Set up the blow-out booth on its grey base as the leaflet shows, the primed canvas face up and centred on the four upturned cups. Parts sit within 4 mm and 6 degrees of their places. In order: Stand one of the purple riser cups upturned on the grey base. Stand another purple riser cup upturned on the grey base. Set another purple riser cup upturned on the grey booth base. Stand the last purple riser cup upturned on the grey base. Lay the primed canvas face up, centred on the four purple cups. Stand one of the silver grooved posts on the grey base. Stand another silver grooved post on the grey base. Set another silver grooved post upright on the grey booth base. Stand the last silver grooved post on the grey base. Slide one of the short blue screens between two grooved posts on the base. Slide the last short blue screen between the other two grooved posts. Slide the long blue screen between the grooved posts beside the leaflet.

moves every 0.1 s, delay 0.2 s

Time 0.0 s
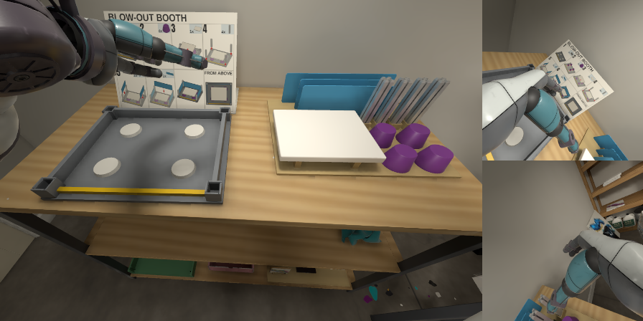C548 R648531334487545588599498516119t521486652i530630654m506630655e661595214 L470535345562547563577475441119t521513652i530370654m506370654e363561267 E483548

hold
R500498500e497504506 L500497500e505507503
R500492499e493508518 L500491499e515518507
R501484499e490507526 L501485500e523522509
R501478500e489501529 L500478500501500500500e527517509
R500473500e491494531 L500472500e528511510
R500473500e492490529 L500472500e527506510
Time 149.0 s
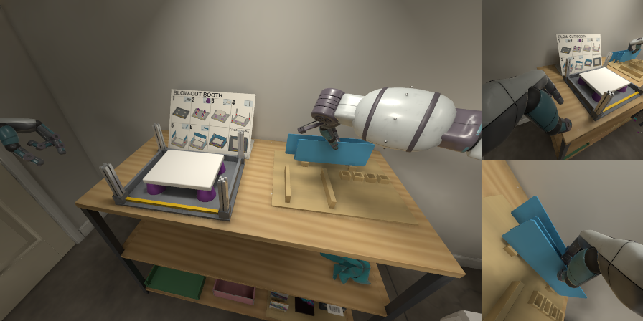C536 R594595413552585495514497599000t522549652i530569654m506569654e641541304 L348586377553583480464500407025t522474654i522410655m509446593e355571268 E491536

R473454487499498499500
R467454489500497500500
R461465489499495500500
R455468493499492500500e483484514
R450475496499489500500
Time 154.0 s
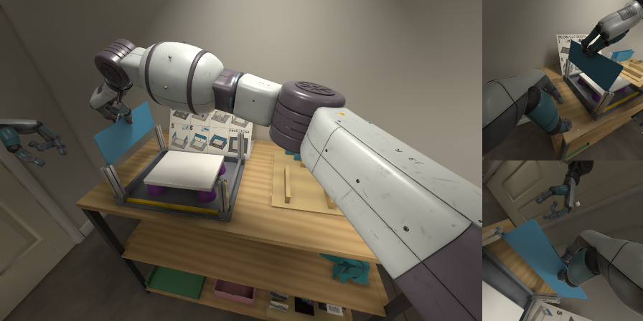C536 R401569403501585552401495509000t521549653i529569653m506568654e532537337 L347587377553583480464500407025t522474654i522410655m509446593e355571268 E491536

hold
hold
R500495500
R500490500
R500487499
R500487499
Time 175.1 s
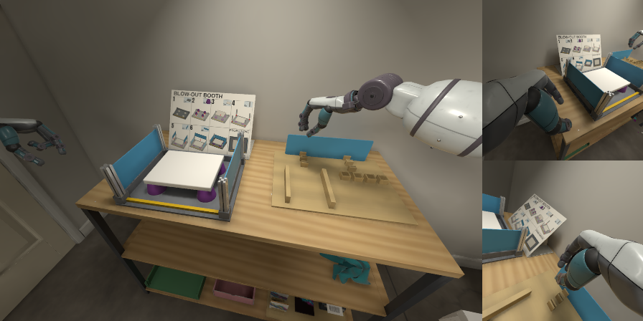C536 R568582413474595516461474588014t521541653i530575655m506575654e656548286 L347586377553583480464500407025t522474654i522410655m509446593e355571268 E491536

R545503516493515509500
R544505516493514509500
R541505517494514509500
R537509518494514509500
R531515518494514509500e498501503
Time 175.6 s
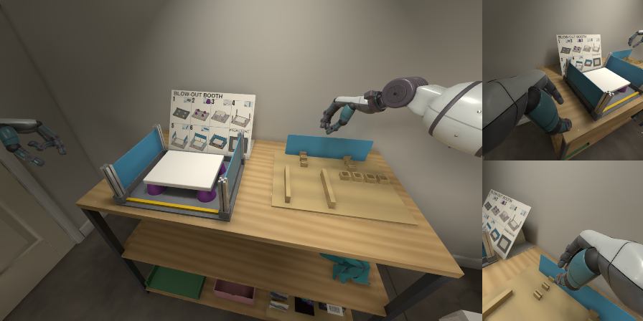C536 R591583421461591512490482598014t521541653i530575655m506575654e658550283 L347586377553583480464500407025t522474654i522410655m509446593e355571268 E491536

R525521518494513509500
R519524517494512508500
R512523514495510506500
R507518511497507504500
R503510506
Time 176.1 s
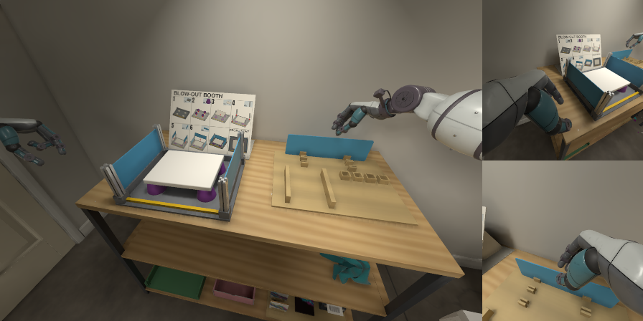C536 R604593431449585512515495599014t521541653i530575655m506575654e655552286 L347586377552583480464500407025t522474654i522410655m509446593e355571268 E491536

hold
hold
hold
R497507503
R494514506
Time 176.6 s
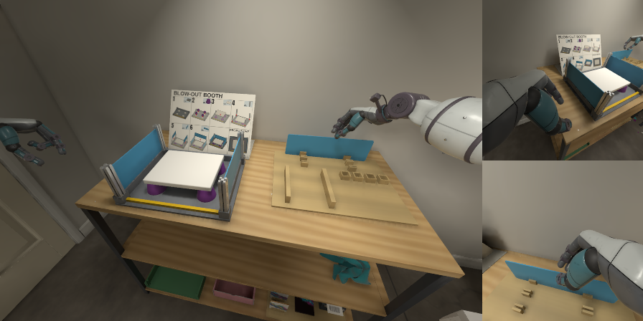C536 R605596433447584513519497598014t521541653i530575655m506575654e654553287 L347586377553583480464500407025t522474654i522410655m509446593e355571268 E491536

R491518506
R491517505t500502500i500498500m500498500
R492515504t500504500i500495500m500495500
R494511503t501504499i500497499m500499499
R496506501t500501500i500498500m500499500
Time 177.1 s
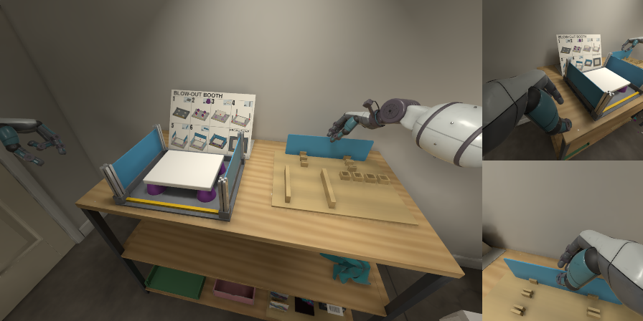C536 R602604435448584513519497598010t521543653i530573655m506573655e652556290 L348586377553583480464500407025t522474654i522410655m509446593e355571268 E491536

Rt500501500i500499500
Rt500503499i500497499m500498500
Rt500502500i500498500
Rt500503500i500496500m499495500
hold
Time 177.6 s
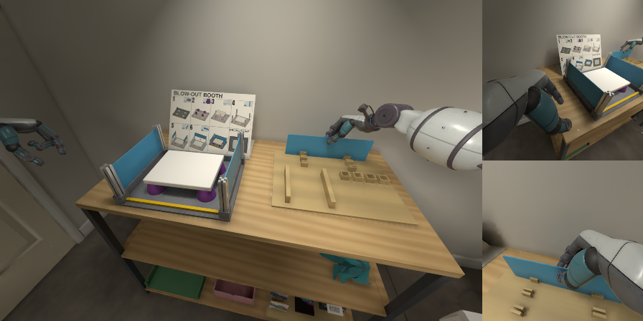C536 R601606436448584513519497598004t522546653i530570654m506572654e651557291 L348586377553583480464500407025t522474654i522410655m509446593e355571268 E491536

Rt500503500i500495500m500496500
Rt500501500i500499500m501500500
Rt500505498i499498498m500500499
Rt501509497i499496498m500499499
Ri500495498m500498499
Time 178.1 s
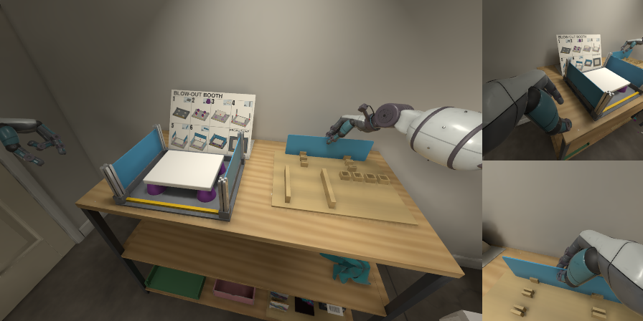C536 R601605436448584513519497598001t522546653i530567655m506568655e651557291 L347586377553583480464500407025t522474654i522410655m509446593e355571268 E491536

Ri500494498m500497499
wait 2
R500490500
R499479500e502490498
R496468497
R491462493
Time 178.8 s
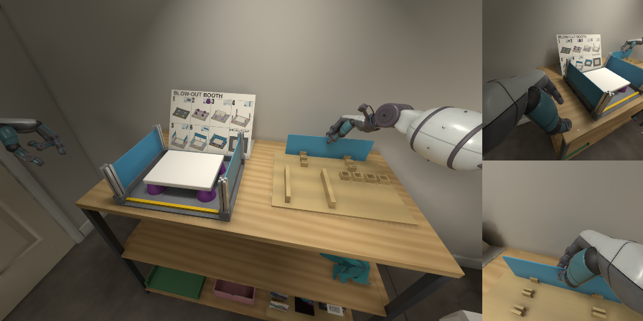C536 R600603436447584513519497598000t521548653i530567654m506568654e652555291 L347586377553583480464500407025t522474654i522410655m509446593e355571268 E491536

R486456489
R482452487
R476452488500500500500e503484497
R469454490e499484503
R461461493500500500500e494488509
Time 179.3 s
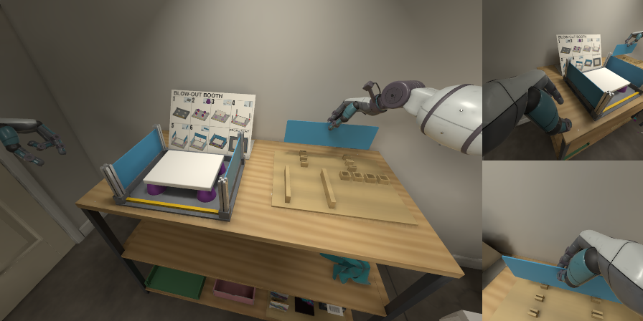C536 R594582431448584514519496598000t521548653i530567654m506568654e654548289 L347586377553583480464500407025t522474654i522410655m509446593e355571268 E491536

R455468497e490491513
R451473500e485491520
R449477502e483492521
R447480502e481493522
R446482502e479493523
